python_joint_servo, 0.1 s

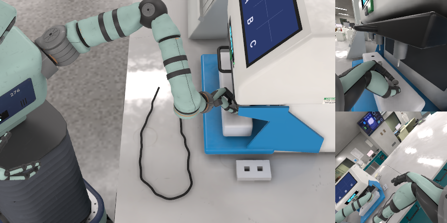R joints 71 78 -13 125 -92 60 -83, 421 -93 398, -13 98 -13, 94 8 -34, 81, tips 13 -10 103, 18 89 104, 3 90 105. L joints 115 79 -125 97 -156 103 -25, 565 527 115, 63 42 -66, 56 -83 0, 7, tips 13 -24 105, 13 -50 106, 5 -36 61. Torso joints 189. Camera 1123 -269 1364, -45 40 -80, 70 72 -3
right.servo_j([1.234, 1.356, -0.235, 2.190, -1.607, 1.050, -1.444])
right.gripper.move(0.081)
right.move_thumb(0.013, -0.010, 0.103)
right.move_index(0.018, 0.089, 0.104)
right.move_middle(0.003, 0.090, 0.105)
left.servo_j([2.011, 1.382, -2.188, 1.691, -2.731, 1.805, -0.430])
left.gripper.move(0.007)
left.move_thumb(0.013, -0.024, 0.105)
left.move_index(0.013, -0.050, 0.106)
left.move_middle(0.005, -0.036, 0.061)
torso.move(0.189)

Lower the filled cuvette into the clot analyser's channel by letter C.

left.gripper.move(0.008)
left.move_thumb(0.013, -0.023, 0.105)
left.move_index(0.013, -0.051, 0.105)
left.move_middle(0.005, -0.036, 0.060)
